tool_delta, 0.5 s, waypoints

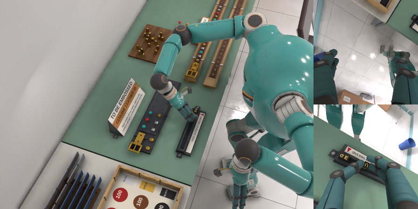R 157 1329 929, 64 74 -21, 9 -34 -94, 6, tips 0 -12 145, 12 10 146, -12 12 147. L 258 1160 523, 0 100 0, -9 0 100, 126, tips 0 75 145, 12 -74 147, -12 -74 147. Base. Camera 1394, 0 80 60, 100 0 0

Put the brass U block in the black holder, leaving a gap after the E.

R490495512494493496494t500502499i500500500m500496499 L500500500 B500500500
